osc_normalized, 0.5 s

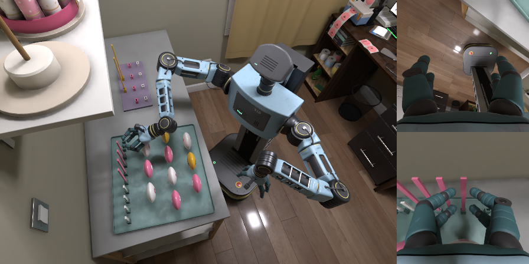R 626 -307 156, 76 -48 -43, -54 -84 0, 23, tips 19 -20 131, 19 20 131, -19 20 131, -19 -20 131. L 345 223 140, 0 0 -100, 0 -100 0, 112, tips 19 66 131, 19 -66 131, -19 -66 131, -19 66 131. Base. Camera 791 285 1157, -38 -35 -86, -71 70 3

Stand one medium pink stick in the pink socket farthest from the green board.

[-0.001, -0.014, 0.002, 0.000, 0.000, 0.000, 0.58, 0.000, 0.000, 0.000, 0.000, 0.000, 0.000, 0.000, 0.000, 0.000, 0.000, 0.000, 0.000, 0.000, 0.000, 0.000, 0.000, 0.000, 0.000, -1.00, 0.000, 0.000, 0.000, 0.000, 0.000, 0.000, 0.000, 0.000, 0.000, 0.000, 0.000, 0.000, 0.000, 0.000, 0.000]
